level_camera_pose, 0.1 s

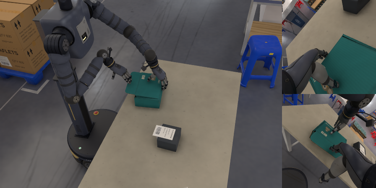R -206 1138 1281, -7 100 1, 98 7 -17, 96, tips 15 -12 123, 21 105 125, 4 106 126, -13 107 122, -28 104 102. L 20 1180 1255, -25 96 12, -83 -28 48, 96, tips 16 10 123, 21 -106 124, 4 -107 125, -13 -106 121, -28 -104 102. Base. Camera 1264, -5 71 70, 100 7 0
R448785570493600501598507483096t500500500i500500500m500500500r500500500l500500500 L505795564475596512417472548096t500500500i500500500m500500500r500500500l500500500 B500500500

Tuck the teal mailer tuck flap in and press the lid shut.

R448786571493600501598507482096i500502500m500499500r500499500l500499500 Lt500498500i500499500m500501500
